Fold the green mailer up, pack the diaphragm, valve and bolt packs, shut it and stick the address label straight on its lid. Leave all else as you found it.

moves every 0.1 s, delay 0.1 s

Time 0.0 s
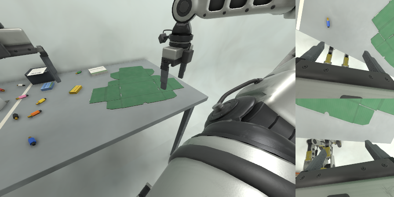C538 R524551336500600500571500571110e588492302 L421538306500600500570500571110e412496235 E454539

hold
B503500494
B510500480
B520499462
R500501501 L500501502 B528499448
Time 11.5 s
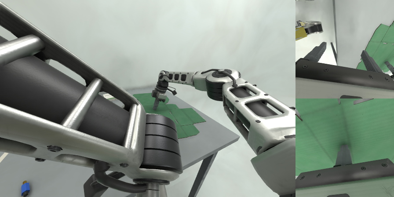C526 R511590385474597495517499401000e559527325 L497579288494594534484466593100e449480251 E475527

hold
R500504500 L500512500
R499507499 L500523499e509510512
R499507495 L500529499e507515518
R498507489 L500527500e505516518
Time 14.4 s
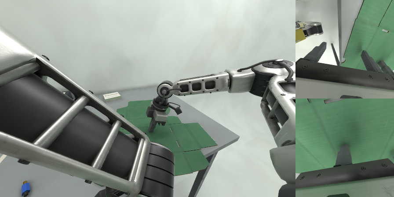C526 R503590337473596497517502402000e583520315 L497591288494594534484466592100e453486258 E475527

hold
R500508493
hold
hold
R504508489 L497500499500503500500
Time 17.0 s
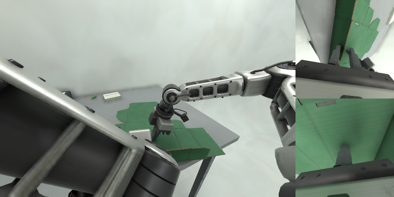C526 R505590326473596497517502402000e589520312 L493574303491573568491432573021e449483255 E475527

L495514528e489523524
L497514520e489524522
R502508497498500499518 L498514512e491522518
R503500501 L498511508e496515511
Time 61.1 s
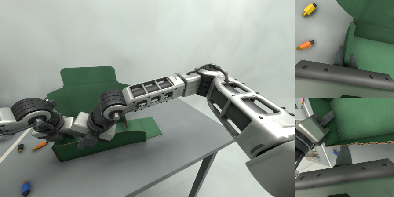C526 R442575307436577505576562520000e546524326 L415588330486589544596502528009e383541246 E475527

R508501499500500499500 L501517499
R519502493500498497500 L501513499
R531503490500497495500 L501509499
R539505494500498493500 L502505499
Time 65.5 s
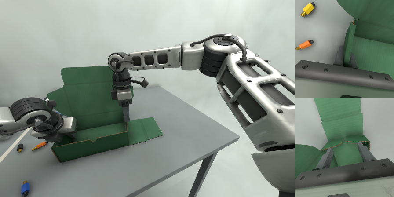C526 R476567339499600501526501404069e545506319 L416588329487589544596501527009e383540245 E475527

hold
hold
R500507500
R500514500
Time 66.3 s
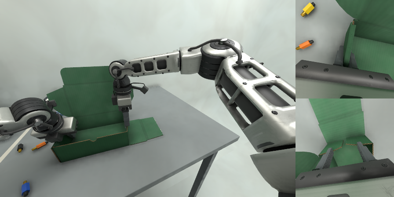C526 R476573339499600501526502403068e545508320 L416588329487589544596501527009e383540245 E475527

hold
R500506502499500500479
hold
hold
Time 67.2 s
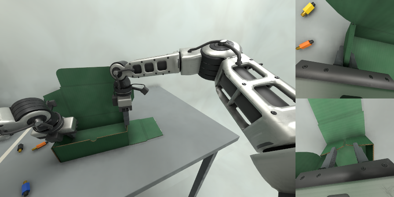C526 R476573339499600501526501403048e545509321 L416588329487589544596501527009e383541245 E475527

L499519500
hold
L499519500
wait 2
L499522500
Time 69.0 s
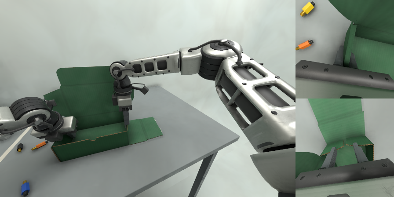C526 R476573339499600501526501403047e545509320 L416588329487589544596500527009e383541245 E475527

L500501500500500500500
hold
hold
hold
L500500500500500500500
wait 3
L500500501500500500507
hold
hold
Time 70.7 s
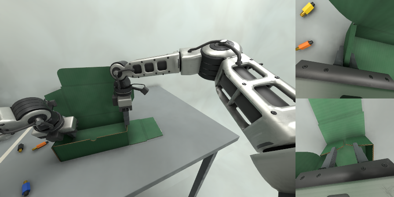C526 R476574339499600501526501403047e545509321 L415589330487589544596501527010e383541246 E475527

L499543498
R498502502 L498503502500500500500
L498502502500500500500
R499502502
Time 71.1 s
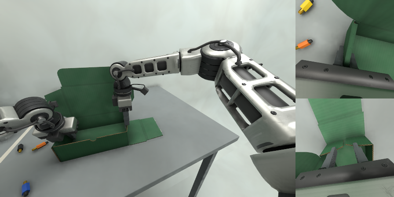C526 R476573339499600501526501403047e545509320 L416588330488590541596501527010e384541246 E475527

L499505500
hold
R500501501500500500497 L499505500500500501490
R503494501499494501500 L499506500
R508485502499486502485 L499507500
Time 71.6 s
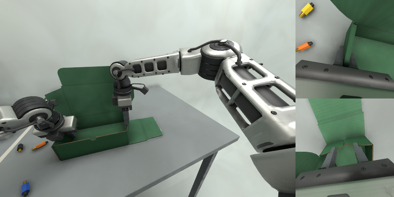C526 R476573339499600501526501403047e545509320 L416588330488590543596501527009e384541246 E475527

R514483504499477505500
R519488506499470508488
R522495508500466511500
R523497509501465513492e540514500
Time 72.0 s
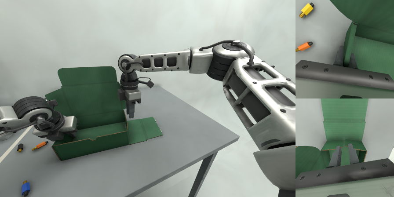C526 R481567340492600498554503416020e555510321 L416588330487589543596501527009e384541246 E475527

R524499509503465513500
R524500510505465512496
R522503510508465511500
R520504510511465511493
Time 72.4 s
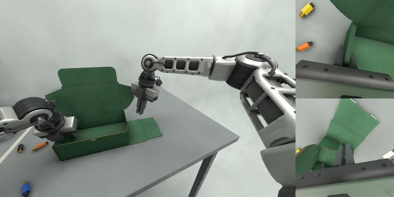C526 R493567344474596494589522460006e575519319 L416589330487589543596501527009e384541246 E475527

R520506510513466511500
R522508511514467511500 L499508499501500500500
R531512513512474510500e534518484 L499507499501500498500
R540516516508482510500e537517479 L499507499502500497500
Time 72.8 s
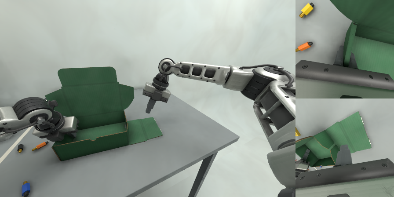C526 R501569348462593496592538505000e584526316 L416589330488589543596500527009e384541246 E475527

R539523515504491510500 L499507499502500496500
R532528511500497509500 L499507500502500495500
R518533505498499508500 L499507500502500495500
R506536502497500508500 L499507499502500495500
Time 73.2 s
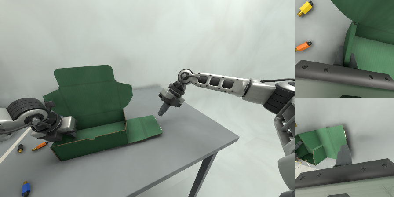C526 R517580354448586495583551523000e599535307 L416589330494589545596493527009e382542243 E475527

R500526500498500506500 L499507499502500495500
R499511500 L499507499502500495500
L499507499502500496500
hold
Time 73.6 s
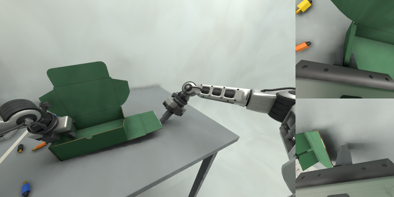C526 R518589354442581493579558522000e600538306 L415589330500589546596487526009e381543241 E475527

hold
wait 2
R499500501
hold
R499500501
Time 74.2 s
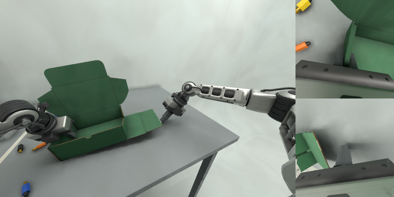C526 R518589354443582493579557522000e599537306 L415589330501588547595485526009e381543241 E475527

hold
hold
R490502497499500501500
R480503494
R476503493499500502500
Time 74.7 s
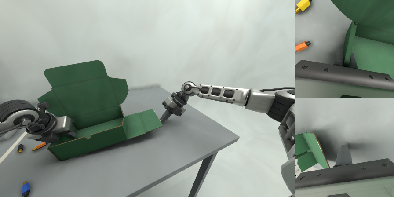C526 R516589353442581493579558522000e599538307 L415589330501588547595485526009e381543241 E475527

R476501494500500503500
R474500493499500505500
R472499492498500507500e491499506 L500507500500500501500
R471498492497500509500 L500507500500500503500
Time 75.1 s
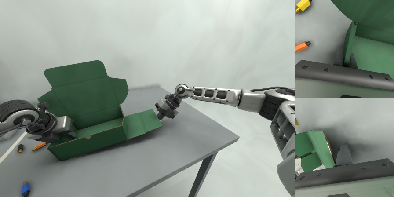C526 R506589350439579492576562521000e595538310 L415589330501588547595485526009e381543241 E475527

R470494492497500510500 L500507500499500506500
R473487493497500509500 L500507500499500507500
R476480493498500507500 L500507500499500507500
R476477493 L500507500499500506500
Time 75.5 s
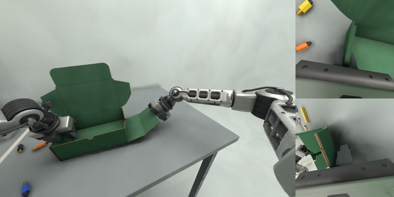C526 R493585347428568489566573518000e591539313 L415589330494589545596493527009e382542244 E475527

R474476492500500502525 L502507500499500506500
R473477493500500503500 L501507500
R474480494499500505537 L501507500500500502500
R475484494497500511500
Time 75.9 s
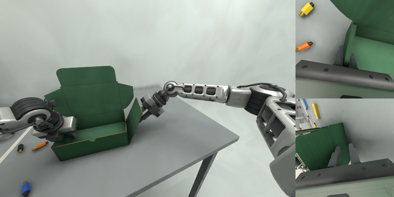C526 R483576344425565488563576517038e586536316 L416589330489589544596499526009e383541245 E475527

R476490494496500516500
R485496496496500512500
hold
R497500499500500501500
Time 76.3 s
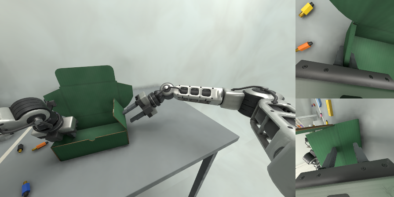C526 R475572342415551486550586513048e585540317 L415589330489589544596499526009e383541245 E475527

hold
hold
R489502497501500495511e489488506 Le501502502
R481503495503500489513e480479510
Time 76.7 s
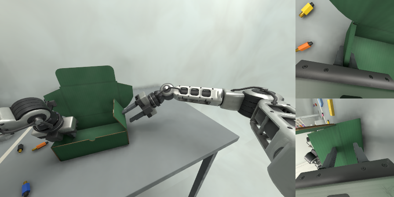C526 R475572342415551486550586514050e584539317 L415589330489589543596499527009e383541245 E475527

R481503494505501485500
R490505497507502483500
R495505499507502483500
R495505499507502483500
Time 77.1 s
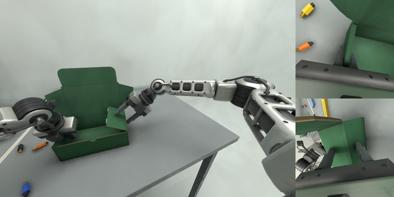C526 R469572341426566491564574518061e577531320 L415589330487589543596501527009e383541246 E475527

R495505499507502483500
R495506500507502483505
R495506500507502483500
R495507501508502484503
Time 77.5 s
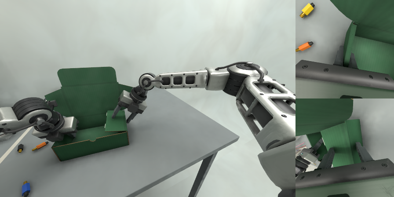C526 R468574340444583500581554523065e568521322 L415589330487589543596501527009e383541246 E475527

R496508502508502484500e470479498
R496510503509502484500 L500507500
R497512505511502486500
R498515506513502488491
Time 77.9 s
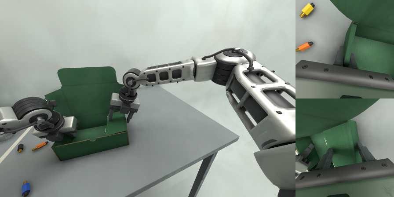C526 R466576341466593512592531525068e555512322 L415588330487589543596501527009e383541246 E475527

R499517508514502490500
R499518509515502492482
R501520511516501493500
R501520510515500494490
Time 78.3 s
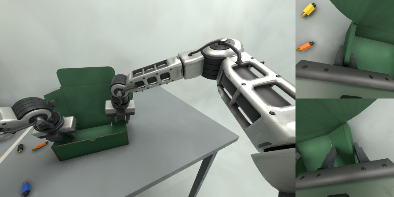C526 R467581344482593532596509526047e545508320 L415588330487589543596501528009e383541246 E475527

R505515509510500497492
R507509506503500500486
R510504505
R510501504500500500500
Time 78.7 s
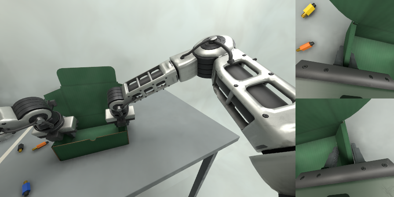C526 R469586346487588545596501527029e542507319 L415588330487589543596501527009e384541246 E475527

hold
hold
R504501503500501498490
R504501503500501498490
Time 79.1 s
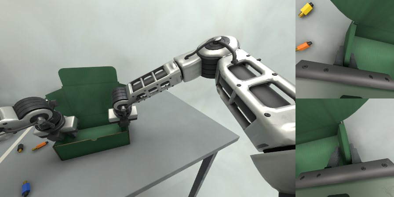C526 R470586346486588545596502527027e543507319 L416588330488589543596500527009e384541246 E475527

R503504503501501498490
R502508503501501498490
R502512503500501497490
R502517503500501497490e491503501
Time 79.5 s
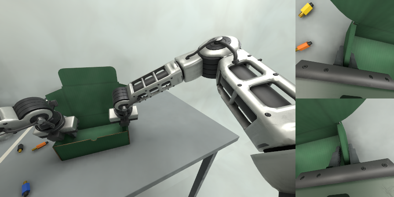C526 R471586347485588545596502527021e544507320 L416588331488589543596500527009e384541246 E475527

R502521503500501497490
R501525502
R501525502498500498491
R501522501498500499491
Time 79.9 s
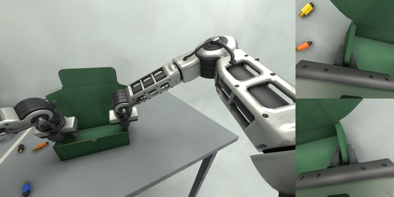C526 R471588347487587547596501526018e542507320 L416589331487589543596501527009e384541247 E475527

hold
hold
R501516501498500500500
R501511501498500502500
R501506501497500503500
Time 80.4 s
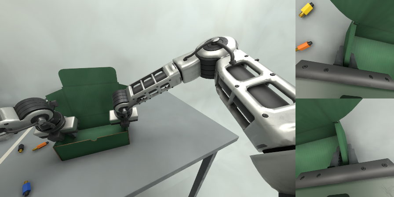C526 R471588347485588546596503526017e544507320 L416589331487589543596500527009e384541247 E475527

R501501501498499504500
R500500501
R500500501500500501500
R499500501501500497490
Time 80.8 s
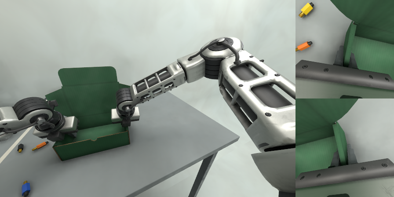C526 R472588347482588543596506527014e546508320 L416588330488589543596500527009e384541246 E475527

R500500501502500494500
R499501501502501495493
R498501501 L498507500500500500500
L499507500
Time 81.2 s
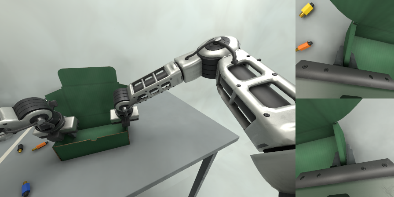C526 R472588347488589545596500527009e543507319 L416589330487589543596501527009e383541246 E475527

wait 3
R498505501
R498509501
R498514501
R498518501
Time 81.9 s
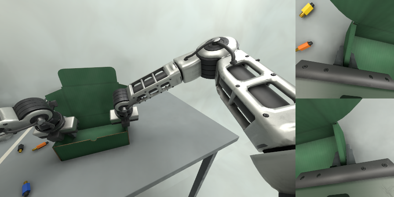C526 R472588347487588545596500527009e543508320 L416589330487589543596501527009e383541246 E475527

R498521501500500500506
R499524500e495514505
R499524501e496514505
Re495512504
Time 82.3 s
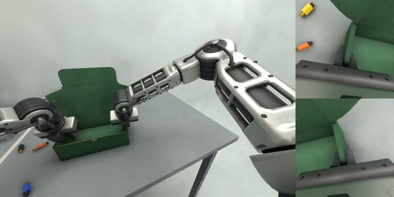C526 R472589347488589544596500527010e543509321 L415589331487589543596501527009e383541247 E475527

hold
hold
hold
hold
R498514502
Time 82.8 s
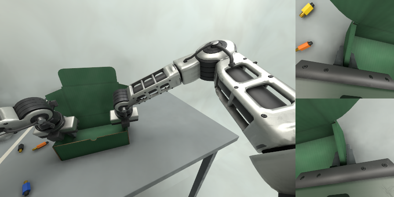C526 R472589347488589544596500527009e543509321 L415588331487589543596501527009e383541247 E475527

R498507502
R498501502 L499505500
R498496502 L499502499
R498493502 L499498499
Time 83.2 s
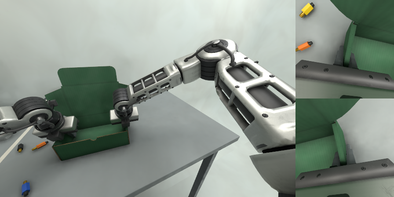C526 R472588347488589543596500527010e544509320 L416588330487589543596501527009e384541246 E475527

R498491501 L499494499
L500495499
hold
R500500501
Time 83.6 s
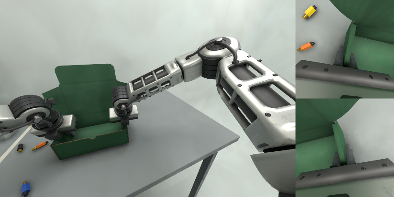C526 R472586347487589544596500527009e544507319 L415586330487589544596500528009e383540245 E475527

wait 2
B501500495
B502500485
B503500473
R501500501 L502500500 B504500463
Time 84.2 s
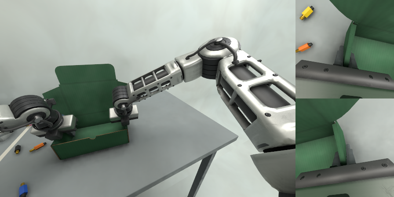C526 R472586347488589544596500527009e545507320 L416586330487589544596500528009e384540245 E475527

B506500453
B507500445
R500500501501501500500 L501501501499501500500 B508499437
B508499430
